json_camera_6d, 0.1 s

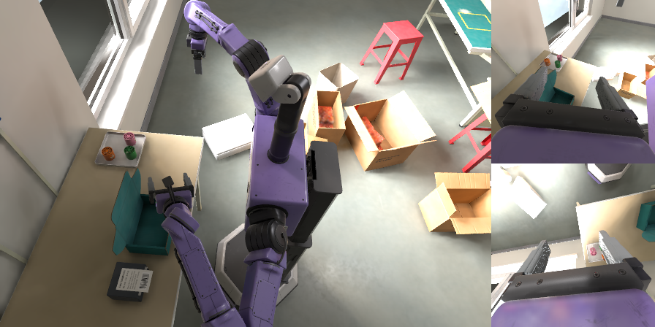R -183 -410 1247, -7 56 82, -6 82 -57, 94. L -236 52 938, -35 -50 79, 93 -11 34, 94. Base. Camera 2061, 7 -56 -82
{"right": {"position": [-0.183, -0.410, 1.247], "rotation": [0.995, 0.095, 0.023, -0.065, 0.820, -0.568], "gripper": 0.094}, "left": {"position": [-0.236, 0.052, 0.938], "rotation": [0.079, -0.859, -0.507, 0.934, -0.113, 0.338], "gripper": 0.094}, "base": [0.000, 0.000, 0.000]}

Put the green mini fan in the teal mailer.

{"right": {"position": [-0.182, -0.410, 1.248], "rotation": [0.995, 0.095, 0.024, -0.064, 0.820, -0.568], "gripper": 0.094}, "left": {"position": [-0.236, 0.052, 0.938], "rotation": [0.079, -0.859, -0.506, 0.934, -0.113, 0.338], "gripper": 0.094}, "base": [0.000, 0.000, 0.074]}
